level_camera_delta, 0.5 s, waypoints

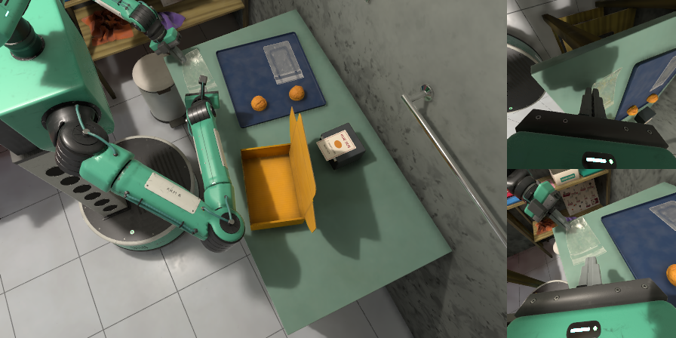R -180 1094 717, -8 58 81, 99 -1 10, 0. L -280 1159 902, 52 83 -20, 85 -52 6, 2. Base. Camera 1187, 0 93 36, 100 0 0

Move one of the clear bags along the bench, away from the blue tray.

R500500500 L500502500500500500523 B500500500
